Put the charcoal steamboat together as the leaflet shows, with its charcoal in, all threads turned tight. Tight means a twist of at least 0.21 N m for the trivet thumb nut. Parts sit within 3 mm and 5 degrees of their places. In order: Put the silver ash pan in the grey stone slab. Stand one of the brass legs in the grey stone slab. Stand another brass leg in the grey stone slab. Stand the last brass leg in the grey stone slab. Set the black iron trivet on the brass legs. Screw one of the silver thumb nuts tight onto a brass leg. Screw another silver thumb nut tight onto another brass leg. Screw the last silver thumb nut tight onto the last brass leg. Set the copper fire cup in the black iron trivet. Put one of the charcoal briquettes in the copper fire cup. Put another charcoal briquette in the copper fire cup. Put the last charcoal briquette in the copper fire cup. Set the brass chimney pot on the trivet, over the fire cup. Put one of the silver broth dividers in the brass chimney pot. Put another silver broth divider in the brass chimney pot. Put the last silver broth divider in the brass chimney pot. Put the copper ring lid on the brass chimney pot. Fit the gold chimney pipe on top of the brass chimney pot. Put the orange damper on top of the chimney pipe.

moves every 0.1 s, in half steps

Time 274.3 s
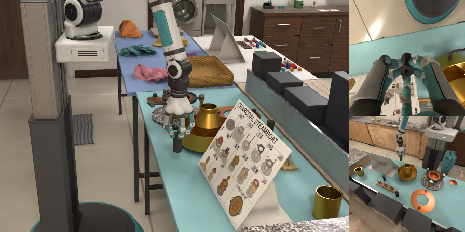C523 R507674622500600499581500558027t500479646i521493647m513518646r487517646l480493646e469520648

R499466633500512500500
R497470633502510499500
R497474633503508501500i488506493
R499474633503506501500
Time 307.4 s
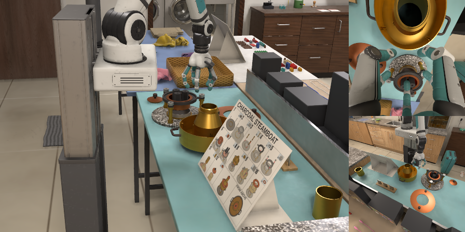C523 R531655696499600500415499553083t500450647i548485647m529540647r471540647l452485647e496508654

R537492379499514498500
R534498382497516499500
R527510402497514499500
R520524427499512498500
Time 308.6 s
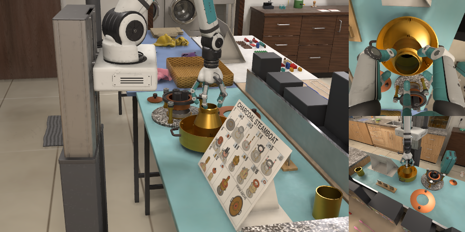C523 R539663671500600500422500563083t500450647i548485647m529540647r471540647l452485647e506507643

R497522499t500505500i495502500m497496500r503496500l505501500
R497526499t500505500i495502500
R497520499t500505500i494502500m497496500r503495500l505501500
R498510496500502500500t500506500i494501500m497496500r503495500l505502500
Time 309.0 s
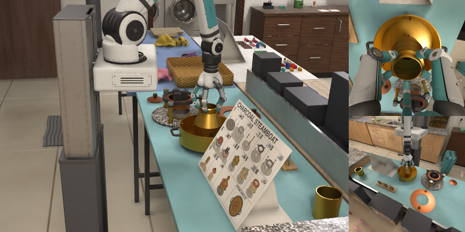C523 R539668671500600500423500563072t500456647i542487647m526536647r474536647l457486647e509511646

Rt500506500i494501500m497496500r503495500l505502500
Rt500506500i499500500m497496500r501499500l505502500
Rt500501500m500499500l505502500
Rt500506498i491503497m496494498r505493497l507502498
R497498499t500515494i478507492m488483493r513481492l519506493
Rt500524490i467510485m480473485r520472485l529509486
Rt500525489i465511483m479472484r521471484l532510484
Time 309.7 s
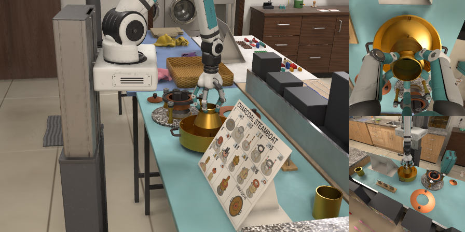C523 R539668670500600500423500564064t500461646i539488646m524533646r476533646l463487646e509511646

hold
R497496499i466510484m480473485r520472485
hold
Rl530511486
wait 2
R497478499
R496458502500498500500
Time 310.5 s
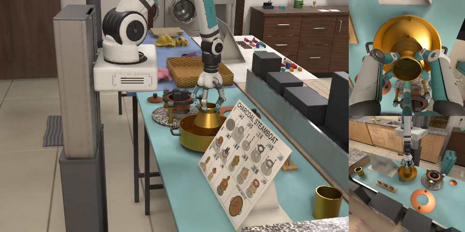C523 R539666671500600500423500564064t500461646i539488646m523533646r476533646l463488646e508510646

R491430515500484500500
R484406530500470500500
R476404553502458499500
R472418570502450499500
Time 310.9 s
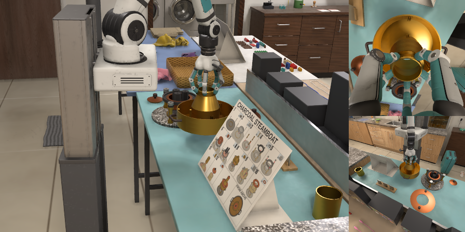C523 R535650679501600500410501544064t500461646i539488646m523533646r476533646l463488646e498502641

R468430580501446502500
R467436583501444502500
R464442586500446500500
R462446587500446500500
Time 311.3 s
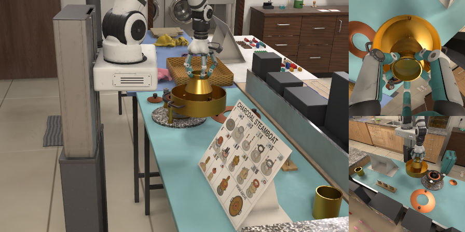C523 R528639698500600499400500505064t500461646i539488646m523533646r476533646l463488646e489499643

R462450587501446502500
R463454589503448501500i466508484m481472485r520471485l530512485
R462456591502450499500
R460458592502450499500
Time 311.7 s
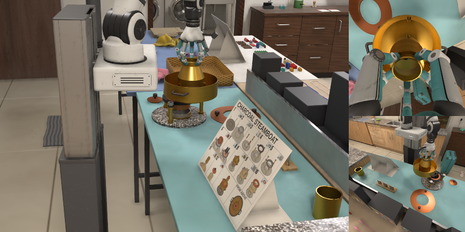C523 R520631717501600499406500466064t500461646i538488646m524533646r476533646l462488646e484500649

R460464592501450502500
R462472591501450502500
R463484589502454499500
R464500582502460499500
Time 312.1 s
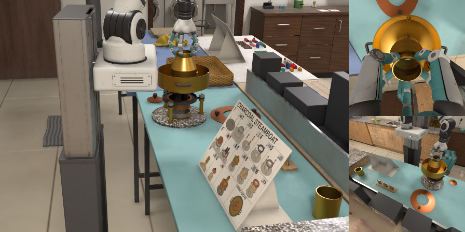C523 R513628737500600499423500436064t500461646i538488646m524532646r476533646l462488646e482505658

R473522556500470500500
R486538529501480502500
R495536509
R497524499502498499500
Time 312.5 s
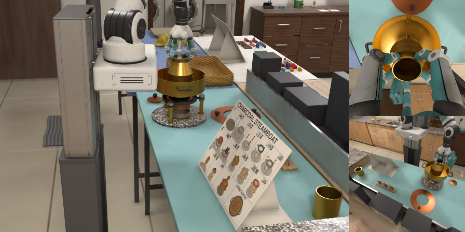C523 R510637744500600499432499426064t500461646i539488646m524532646r476533646l462488646e482512666

R498508496
hold
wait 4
Rm480472484r519470484
R498490496
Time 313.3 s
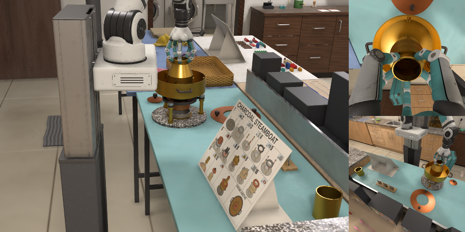C523 R510638744500600500432500426064t500461646i538488646m524533646r476533646l462488646e483513667

hold
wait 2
R498490494
R495494493
R495498493
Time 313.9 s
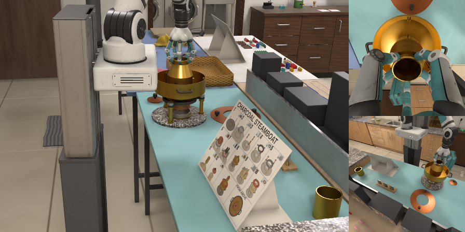C523 R510639743500600500432500427064t500461646i538488646m524533646r476533646l462488646e483513667

R497500497
R499500498
R499500498
R498500496
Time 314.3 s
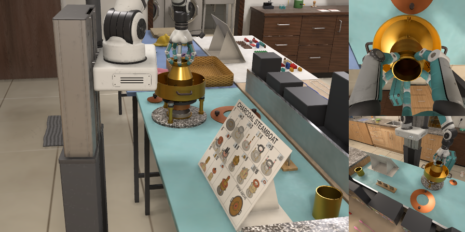C523 R510641743500600500432500426064t500461646i538488646m524533646r476533646l462488646e483514668

R497502497
R497502497
R497502497
R499498498
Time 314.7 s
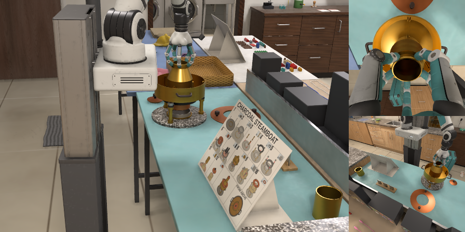C523 R510643743500600500432500426064t500461646i538488646m524533646r476533646l462488646e483515668

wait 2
R498502496t500513496i482504494m489485494r510484494l516506494
Rt500500501i499500500m500499500r500499500l501500500
Rt500499500i501500500m500501500r500501500l499500500
hold
Rt500500499m500500499r499500500
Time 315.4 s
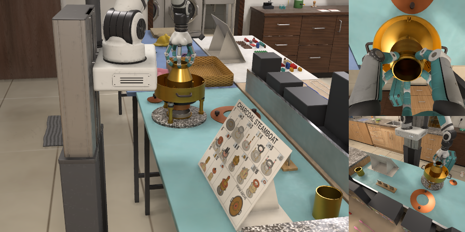C523 R510643743500600500432500426069t500459646i541488647m525535646r475535647l460487646e483515669

R498502496t500499500i500499500r499500500l499500500
Rt500495500i504498500m503503500r497503500l496499500
Rt500491500i507497500m505506500r495506500l492497500
Rt500493500i507497500r494507500l493498500
Ri504498500m502503500r497503500l496499500
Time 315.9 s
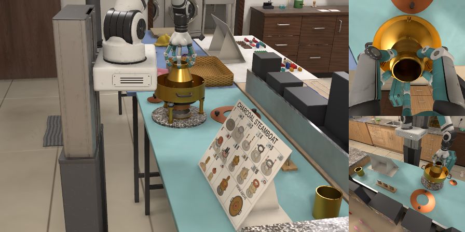C523 R510644743500600500432500426083t500451647i547485647m529540646r471541646l454485646e483515669

R498496496t500501500i499500500m500500501r500499500l501500500
R498482496t500505500i494502500m497496500r503495500l505501500
R498462496500502500500t500508500i491503500m495493500r506493500l508502500
R511454485500506500500t500510500i489503500m493491500r507491500l510503500
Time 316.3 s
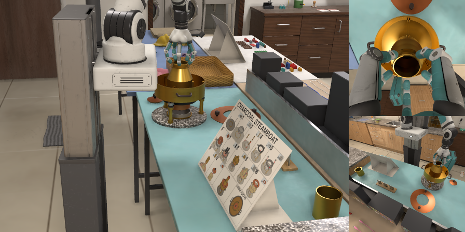C523 R510639743500600500431500427072t500457647i541487647m526536647r474536647l459486646e483513667

R528458467500510500500t500511500i489503500m493490500r507490500l511504500
R549476441503522501500t500512500i489504500m493491500r507490500l511504500
R571494419503538501500t500512500i488504500m493491500r507490500l511504500
R582506406503548501500t500512500i488504500m493490500r507490500l511504500
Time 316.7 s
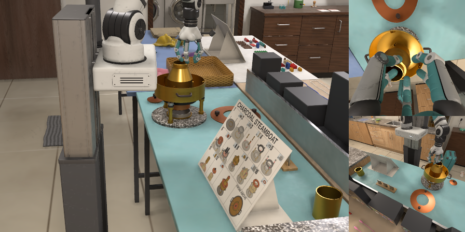C523 R519635732500600501421500439048t500469647i530490647m519526647r481526647l470490647e486507659

R587512402503552501500t500511500i489504500m493490500r507490500l511504500
R586518400503552501500t500505500i494502500m497495500r503496500l505501500
R585520400503554503500t500504500i496501500m497496500r503495500l505501500
R583522401503554503500t500504499i495502498m497496498r503496498l505501498
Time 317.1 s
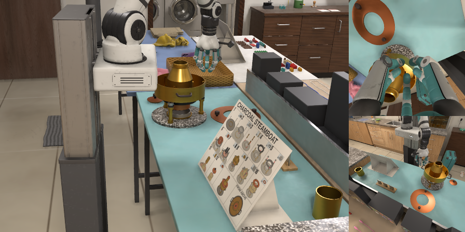C523 R538639711499600504403500474029t500479647i521493647m514518647r486519647l478493647e494505650

R583524401503554501500t500501500i499500500m499499500r501499500l501500500
R583526403503554501500m499499500r501499500l501501500
R583528403503554503500t500499500i501500500
R583528403503554503500
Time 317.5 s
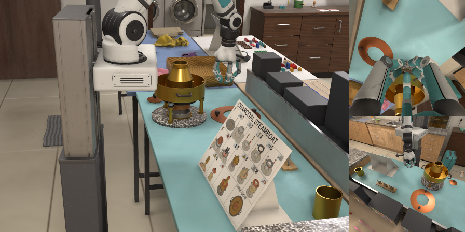C523 R559646688498600508402497519025t500480647i519494647m512517647r488516647l480494647e505506643

R583528403502554504500
R581530402502554506500
R582532404502554506500
R582534404502552506500
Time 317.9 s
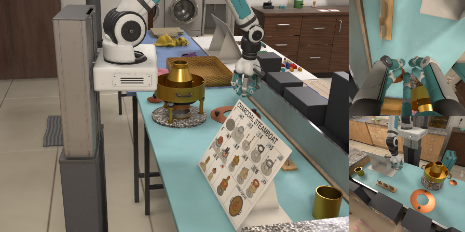C523 R577653668497599511417492556024t500480646i519494646m512516647r488516647l481494647e517511635

R582536404502552506500
R582538404502550506500
R581540406502550506500
R579544407502548506500
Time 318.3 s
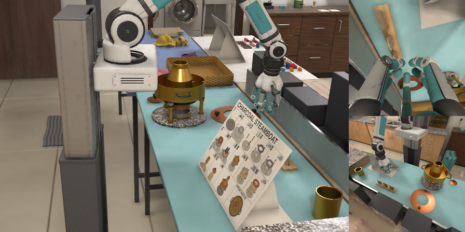C523 R595661648496599514444486582024t500480646i519494646m512516647r488516647l481494647e529521625

R579548407502546506500
R576556411502546506500
R572564417500544506500
R553574435500534504500
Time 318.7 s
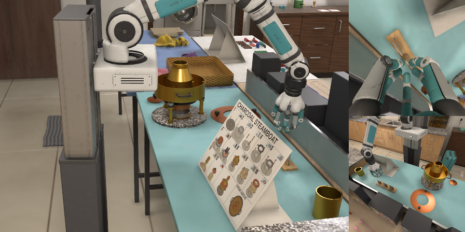C523 R611674630496599516474483595024t500480646i519494646m512516647r488516647l481494647e541537615

R535578458501522502500
R515566479500510500500
R503548492
R497526499
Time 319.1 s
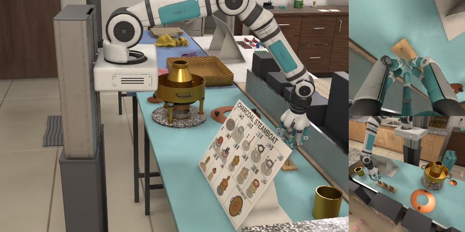C523 R614687626496599517481483597024t500480646i519494646m512516647r488516647l481494647e546550612

hold
hold
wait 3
R498498501
hold
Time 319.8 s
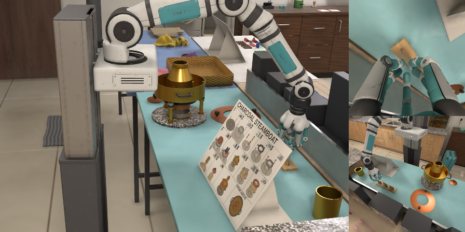C523 R614688626497599517481483597024t500480646i519494646m512516647r488516647l481494647e547551612

hold
hold
Rt500494499i496501500l504501500
Rt500492500
Rt500484505i496501500l504501500
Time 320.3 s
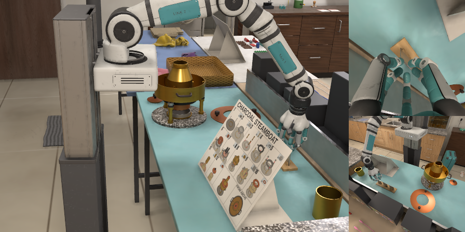C523 R614688627497599517481483597028t500474646i516495646m512516647r488516647l483495647e547551612

Rt500484504i496501500l504501500
Rt500484503
Rt500484502
Rt500484501
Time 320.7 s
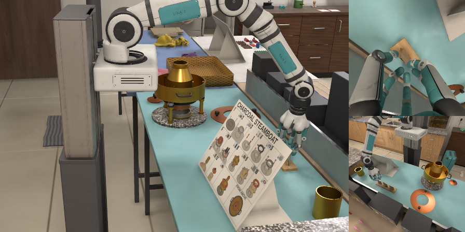C523 R614688627497599517481483597042t500454651i513496647m512516647r488516647l486496647e547551612

Rt500484501
Rt500483500
Rt500483499
Rt500484498
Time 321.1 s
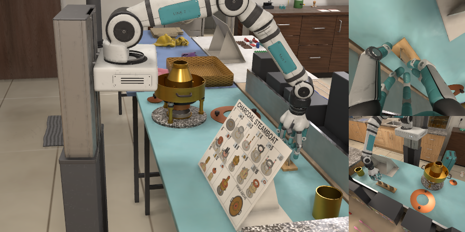C523 R614688627497599517481483597056t500433651i513496647m512516647r488516647l487496647e547551612

Rt500486497
R499500498502502499500t500487496
R499512498t500490497
R497524499
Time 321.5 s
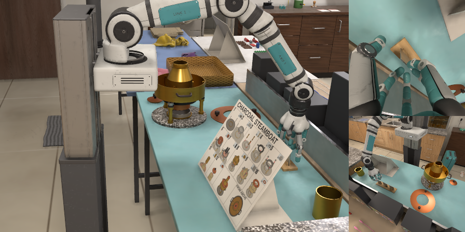C523 R614690627497598517481483597066t500418647i513496647m512516647r488516647l487496647e547552612

R497526499500502500500
R497522499
R497510499502502499500
hold
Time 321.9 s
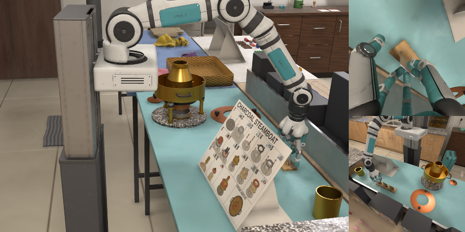C523 R614694627497598518483482597066t500417647i513496647m512516647r488516647l487496647e548556612

hold
hold
Rt500509500i496501499m497496500r503496500l505501499
hold
Rt500509500i496501499l505502499
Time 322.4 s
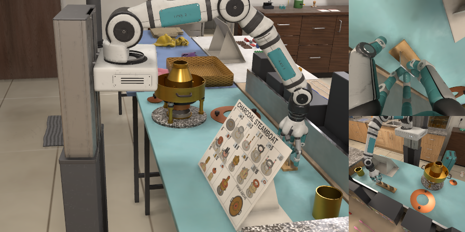C523 R614694627497598518483482597061t500421647i512496646m511515647r489515647l488496647e548556612

Rt500509500i495502499m497496500r503496500l506502498
Ri495502499m497496500l505502498
Ri495502499r503496500l507502497
Ri494502497l507503496
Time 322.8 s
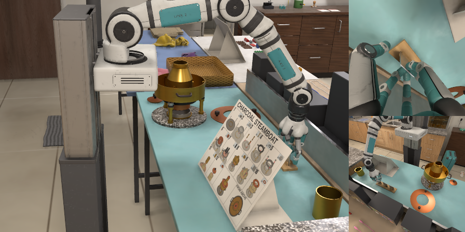C523 R614694627497598518483482597048t500432647i508497646m508511648r492511648l492497646e548556612

Ri492503496m497496500l508503496
Ri491503494r503496499l509504494
hold
Rm495494497
Ri491503494
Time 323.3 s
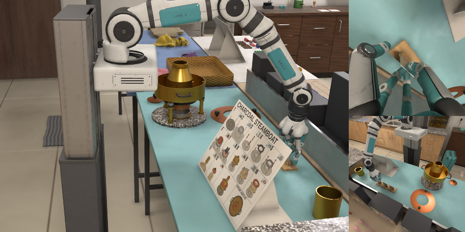C523 R614694627497598518483482597047t500432647i508498646m508511650r492511649l493498646e548556612

R499494498
R499476498
R497452499
R491424510500496500500
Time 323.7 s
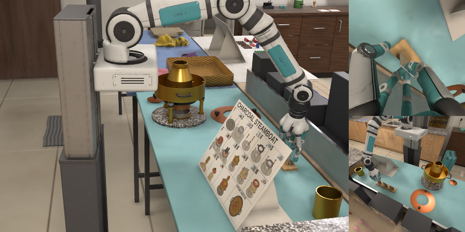C523 R614689627497598518483482597047t500432647i507498646m508510649r492510649l493498646e547552612

R478408526498490501500
R461408553497480499500
R446420578496470500500
R435434594496464502500
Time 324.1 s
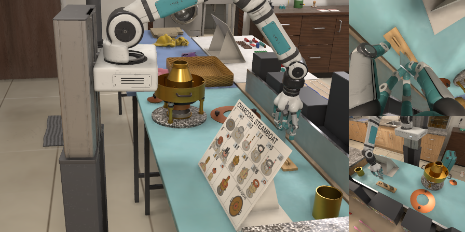C523 R607671637496599515470484594047t500432647i507498646m508510649r492510649l493498646e540535618

R433442599498464501500
R430450598498462501500
R429452601498460501500
R430456602499460503500
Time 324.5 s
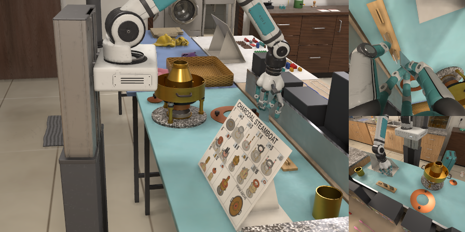C523 R594662656492599512448486584047t500432647i507498646m508510649r492510649l493498646e530524630

R430458602501460502500
R427462601501460502500
R428462603501460502500
R428464603501460502500
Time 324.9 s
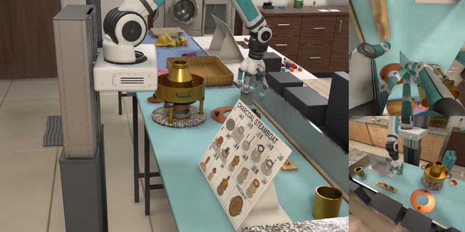C523 R577653681488599508423486562047t500432647i507498646m508510649r492510649l493498646e521518641

R428466603502460504500
R428468603502460504500
R428470605502460504500
R427470606503460503500
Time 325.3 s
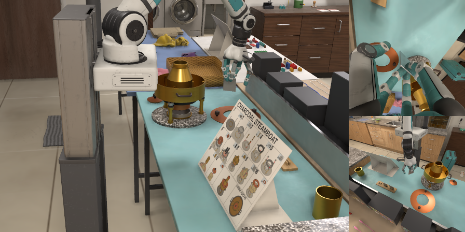C523 R562646704484599504408484537047t500432647i507498646m508510649r492510649l493498646e513517651

R426474604504460505500
R426476604502460506500
R427478606502462506500
R428482603504464505500
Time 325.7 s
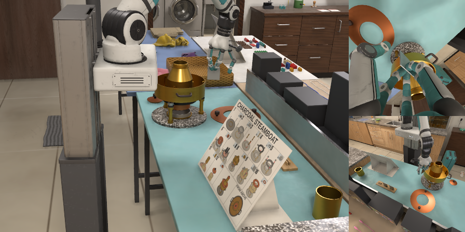C523 R546641727481598500402481508047t500432647i507498646m508510649r492510649l493498646e505521662

R430490598504466505500
R442502580504474505500
R456516561503482503500
R476526531
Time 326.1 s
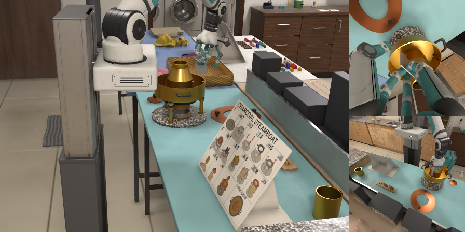C523 R534642745478598497403478488047t500432647i507498646m508510649r492510649l493498646e501528671

R490530508
R499518498503500501500
hold
hold
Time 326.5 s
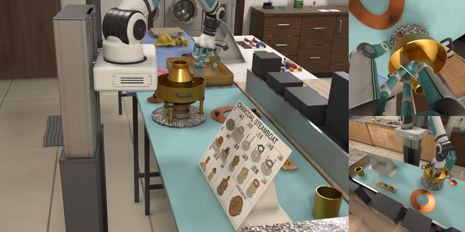C523 R533646746478597498403478487047t500432647i507498646m508510649r492510649l493498646e502531673

hold
hold
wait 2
R498498494
hold
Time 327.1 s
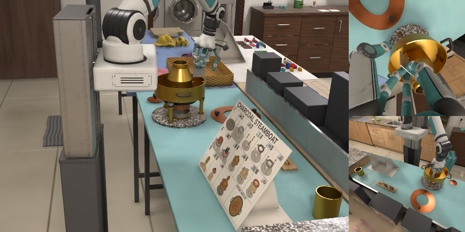C523 R533647746478597498403478487047t500432647i507498646m508510649r492510649l493498646e502531673

hold
hold
R497498497499500498500
R494500496498498496500
R492504497
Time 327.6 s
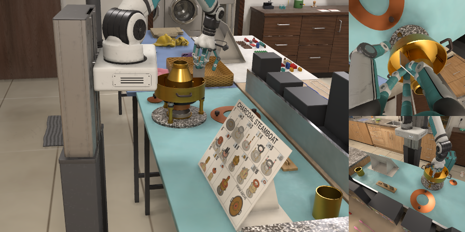C523 R533647746479598497403479486047t500432647i507498646m508510649r492510649l493498646e501531673

R494506496
R497508497
R499508498
R499508498
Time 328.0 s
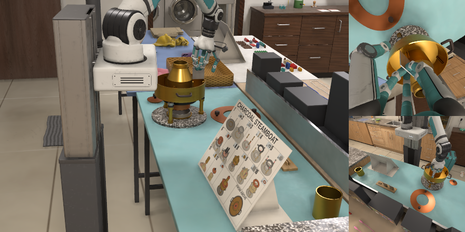C523 R532649746479598497403479486047t500432647i507498646m508510649r492510649l493498646e501532674

R497508497
R497508497
R497508497
R499508498
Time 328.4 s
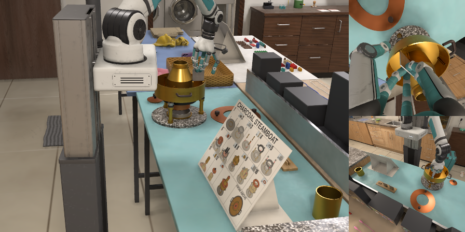C523 R532651746479598497403479486047t500432647i507498646m508510649r492510649l493498646e501533674

R499508498502498499500
R498508496
R497508497
R497506499
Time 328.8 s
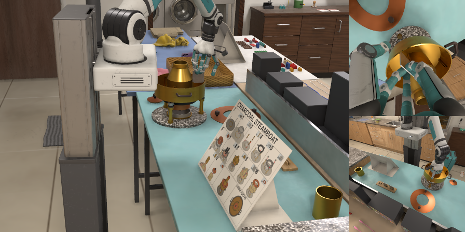C523 R532654746479598498403479485047t500432647i507498646m508510649r492510649l493498646e502534675

hold
hold
hold
R498512496
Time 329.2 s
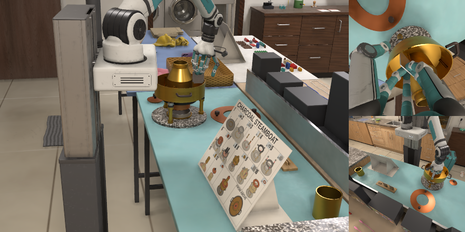C523 R532654746479598498403479485047t500432647i507498646m508510649r492510649l493498646e502534675

R498530496
R499540498
R499538498
R499534498
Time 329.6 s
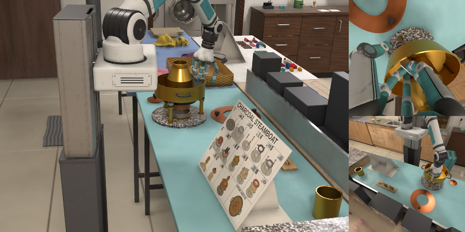C523 R532663746479598497403479485046t500432647i507497646m508510649r492510649l493498646e503539677

R498526496
R498514496
R499502498
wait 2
Rt500493500i504499501m503504501r497504501l496499501
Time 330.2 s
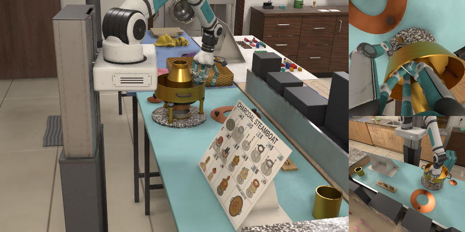C523 R532666746479598498403479485047t500432647i507498646m508510649r492511649l493498646e504542678

hold
Rt500493500
Rt500494500i504498501l496498501
Rt500494500i504498500m502504500r498503500l496498500
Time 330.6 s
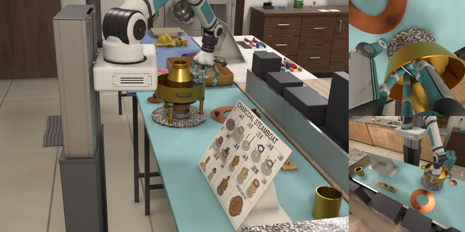C523 R533666746479598498403479485058t500424647i511497646m510514650r489514650l489497647e504542678

Rt500494500i503499500m502504500r498504500l497499500
Rt500495499m502504500r498504500
Ri502499501m502503500
Rm501501499r500500499
